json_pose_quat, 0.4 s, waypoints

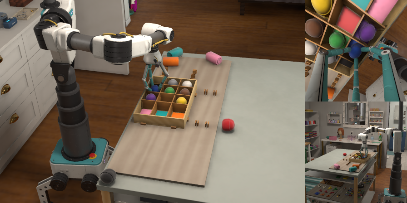R 457 -64 68, 0 0 -100, -99 14 0, 36, tips 0 -25 198, 21 12 199, -21 12 199. Base. Camera 668 -1788 1158, -11 82 -56, 99 10 -4
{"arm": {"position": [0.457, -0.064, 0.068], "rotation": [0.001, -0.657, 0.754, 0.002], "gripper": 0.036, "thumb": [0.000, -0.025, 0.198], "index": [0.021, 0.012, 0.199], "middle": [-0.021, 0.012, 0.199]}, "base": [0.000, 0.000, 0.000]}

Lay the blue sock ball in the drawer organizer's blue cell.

{"arm": {"position": [0.456, -0.064, 0.066], "rotation": [-0.002, -0.654, 0.757, 0.000], "gripper": 0.021, "thumb": [0.000, -0.023, 0.198], "index": [0.018, 0.010, 0.198], "middle": [-0.018, 0.010, 0.198]}, "base": [0.000, 0.000, 0.001]}
